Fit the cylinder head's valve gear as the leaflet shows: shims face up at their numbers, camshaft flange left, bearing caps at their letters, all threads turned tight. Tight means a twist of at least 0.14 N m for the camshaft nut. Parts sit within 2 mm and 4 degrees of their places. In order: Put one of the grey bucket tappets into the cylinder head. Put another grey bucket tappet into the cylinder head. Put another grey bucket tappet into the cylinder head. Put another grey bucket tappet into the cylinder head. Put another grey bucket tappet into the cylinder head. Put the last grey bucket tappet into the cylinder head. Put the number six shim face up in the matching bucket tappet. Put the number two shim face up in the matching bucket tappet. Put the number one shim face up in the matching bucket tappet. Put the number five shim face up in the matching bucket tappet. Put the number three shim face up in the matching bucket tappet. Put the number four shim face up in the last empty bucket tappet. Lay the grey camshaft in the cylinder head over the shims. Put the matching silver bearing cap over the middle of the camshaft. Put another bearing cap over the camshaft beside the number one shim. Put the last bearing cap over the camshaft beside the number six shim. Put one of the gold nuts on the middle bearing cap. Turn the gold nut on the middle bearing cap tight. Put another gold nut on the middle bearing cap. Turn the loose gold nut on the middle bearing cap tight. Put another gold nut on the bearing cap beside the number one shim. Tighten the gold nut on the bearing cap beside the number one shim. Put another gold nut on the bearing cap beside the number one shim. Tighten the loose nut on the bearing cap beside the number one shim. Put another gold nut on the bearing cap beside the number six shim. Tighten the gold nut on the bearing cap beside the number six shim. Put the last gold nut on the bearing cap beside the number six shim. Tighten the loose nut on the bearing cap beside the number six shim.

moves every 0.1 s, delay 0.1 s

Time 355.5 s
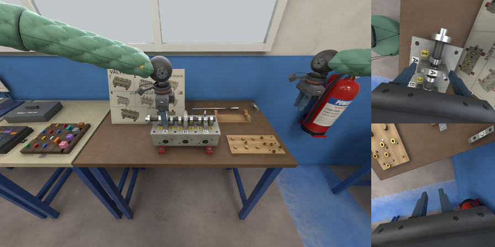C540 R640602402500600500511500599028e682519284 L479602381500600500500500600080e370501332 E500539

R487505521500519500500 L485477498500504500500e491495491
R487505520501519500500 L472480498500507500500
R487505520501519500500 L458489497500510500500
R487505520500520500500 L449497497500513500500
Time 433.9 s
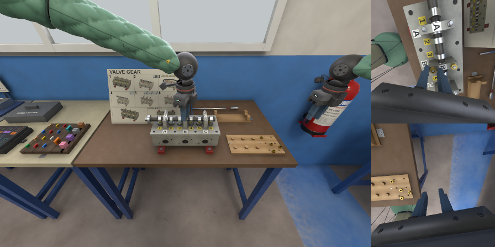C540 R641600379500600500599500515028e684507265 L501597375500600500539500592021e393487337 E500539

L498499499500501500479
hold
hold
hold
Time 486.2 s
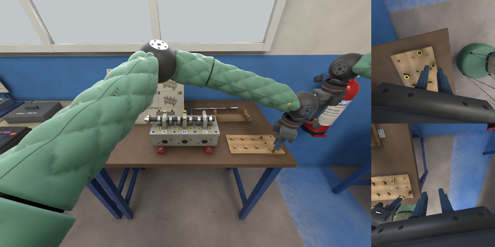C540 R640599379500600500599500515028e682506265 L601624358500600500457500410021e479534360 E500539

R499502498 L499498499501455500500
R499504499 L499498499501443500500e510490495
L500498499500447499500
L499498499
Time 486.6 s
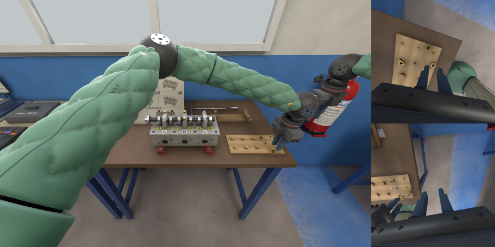C540 R640600379500600500599500515028e682506265 L601625358500600500518500402021e480531358 E500539

L499497499500499500500
L499495499500514500500
L499495499500519500500
L499496499500519500500
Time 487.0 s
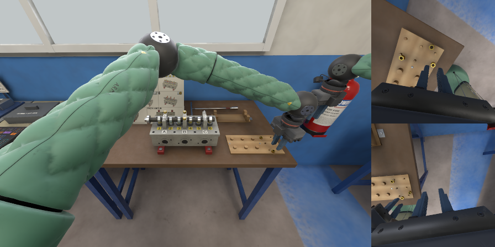C540 R640600379500600500599500515028e682506265 L601624358500600500521500402021e480529358 E500539

L499496499500518500500
L499496499500519500500
L499496499500519500500
L499496499501518500500
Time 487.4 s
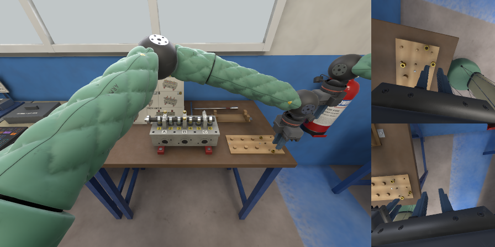C540 R640600379500600500599500515028e682506265 L601623358500600500494500400021e479531359 E500539

L499495499501518500500
L499496499500518500500
L499498499500518500500
L499503499500514500500
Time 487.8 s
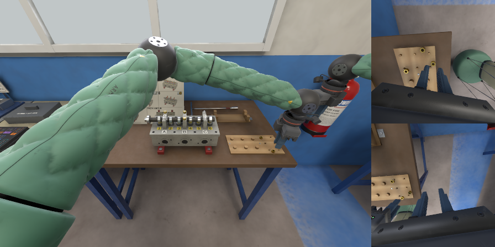C540 R640600379500600500599500515028e682506265 L601622358500600500468500405021e478532359 E500539

L499507499500509500500
L499507499
hold
R499498498
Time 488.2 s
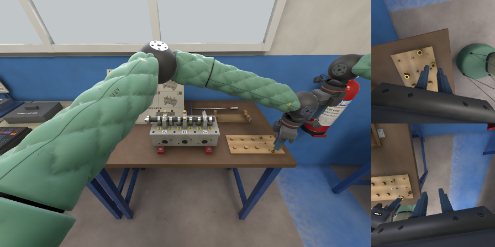C540 R640600379500600500599500515028e682506265 L601625358500600500457500410021e479535360 E500539

hold
hold
L499499499
hold
hold
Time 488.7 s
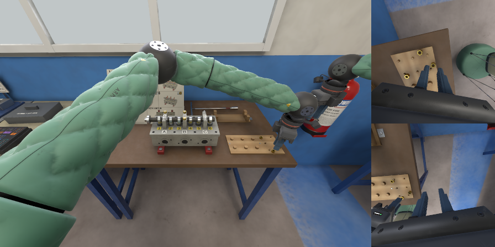C540 R640600379500600500599500515028e682506265 L601625358500600500457500410021e479535360 E500539

L499506499e506507499
L499514499
L499517499500499500500
L499515500
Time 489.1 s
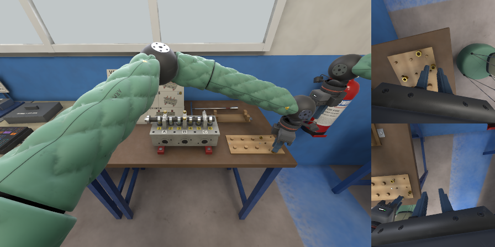C540 R640600379500600500599500515028e682506265 L601629358500600500458500409021e479536360 E500539

L499509500
L499503499
hold
L499498498500500499479
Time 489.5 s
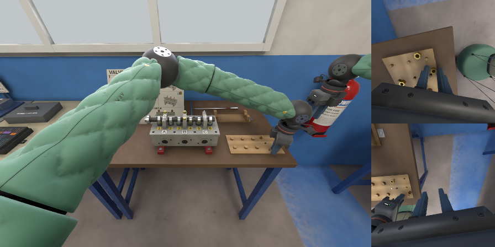C540 R640600379500600500599500515028e682506265 L601633358500600500458500409021e480538360 E500539

hold
hold
L499499500
hold
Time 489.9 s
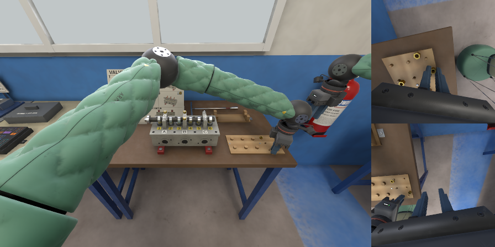C540 R640600379500600500599500515028e682506265 L601633358500600500458500409012e479539360 E500539

hold
hold
R499494499 L497489499500499500500
R499491499 L492479500500497500500
R499495499 L478474502500492500500
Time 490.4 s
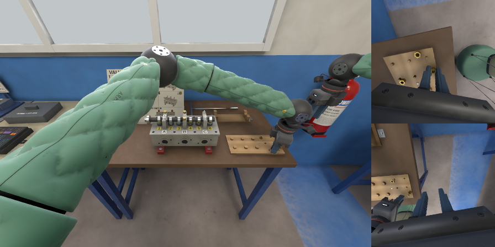C540 R640599379500600500599500515028e682506265 L600630358500600500459500409012e479538360 E500539

R499502498 L463474504500486500500
R498504499 L455476505500483500500
R499501499 L452476506500481501500
L451476506500480501500e460480502
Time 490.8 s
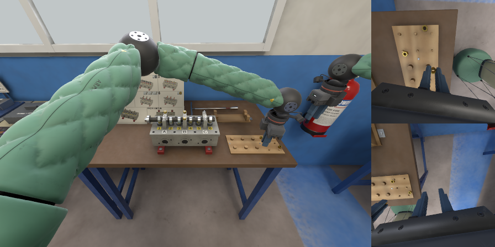C540 R640600379500600500599500515028e682506265 L585620360501600500478500402012e466530362 E500539

L451476506500480500500e459480500
L450476505499481500500e457482499
L449476506499480500500
L451477506500480501500
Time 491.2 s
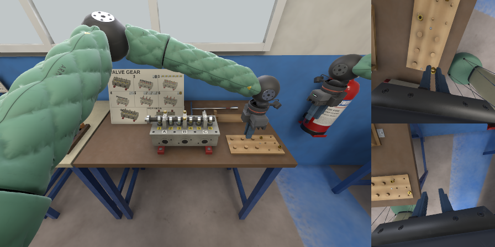C540 R641600379500600500599500515028e683507265 L565611363501600500507500400012e446519362 E500539

L451477506500480501500
L450476506500481500500
L451477506500481500500e457485490
L450477506500480501500e458483487
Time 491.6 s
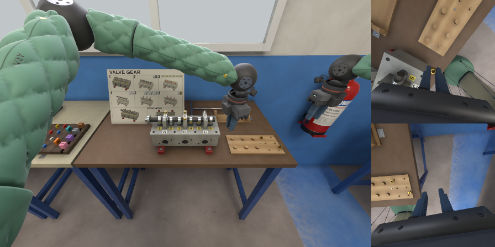C540 R641600379500600500599500515028e683507265 L545602366501600501534500406012e426511358 E500539

L450478505499480501500e459486486
L451482506499481500500
L450484507500480500500
L451489506500481501500
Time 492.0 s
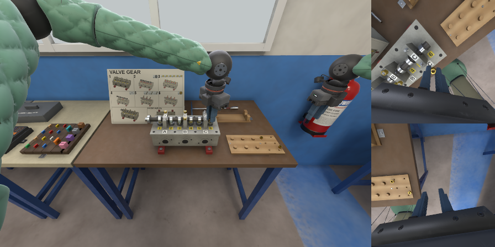C540 R641600379500600500599500515028e683507265 L525594368501600500560500420012e406503351 E500539

L450491506500481501500e462496484
L450494506500480500500e462497483
L450495506500480500500e462499482
L451495505500481500500e464501482
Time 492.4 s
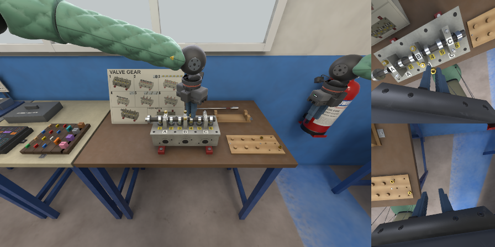C540 R641600379500600500599500515028e684507265 L505591371500600500580500440012e388501343 E500539

L451496505500481500500e465502481
L452495506500481500500e468503481
L456497506500482501500e471504483
L470503503500488501500e483506491
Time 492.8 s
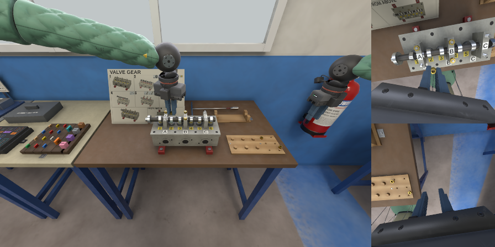C540 R641600379500600500599500515028e684507265 L485590374501600500593499464012e371500333 E500539

L483509501500494500500e493508499
L494508500500498500500
hold
L499500499
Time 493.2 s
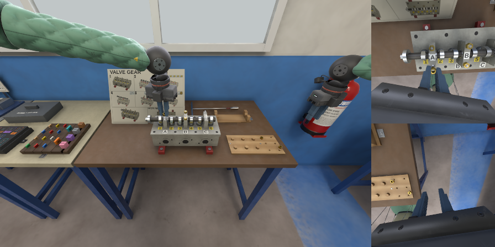C540 R642600379500600500599500515028e684507265 L479593375500600500596500473012e366502330 E500539

hold
hold
hold
hold
hold
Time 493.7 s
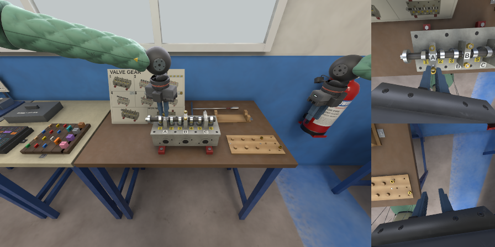C540 R642600379500600500599500515028e684507265 L479593375500600500596500472012e366502330 E500539

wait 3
R500498498
hold
hold
R499498499
L499498499500489500500
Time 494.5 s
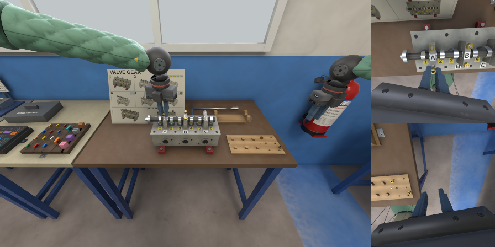C540 R642600379500600500599500515028e684507265 L479593375500600500596500472012e366502330 E500539

L499498499500469500500
L499501499500465500500e509492502
L499506498500479500500
L500509498
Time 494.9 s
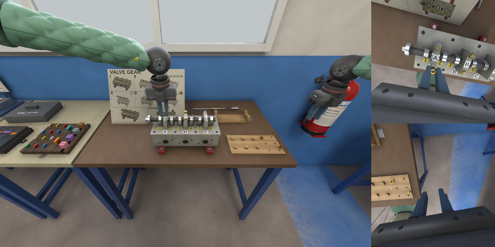C540 R642600379500600500599500515028e684507265 L479593375500600500600500504012e367500329 E500539

L499509499
L499507500
L499504499
L499500498500513500500
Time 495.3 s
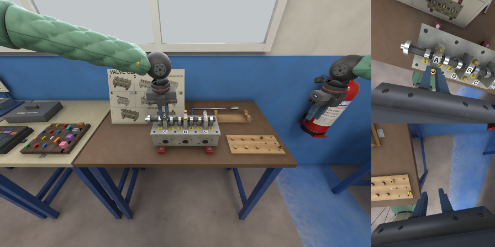C540 R642600379500600500599500515028e684507265 L479597375500600500600500510012e367501330 E500539

L499500498500535500500e500512507
L499500498500551500500
L499500498500557500500e497519508
L499500499500558500500
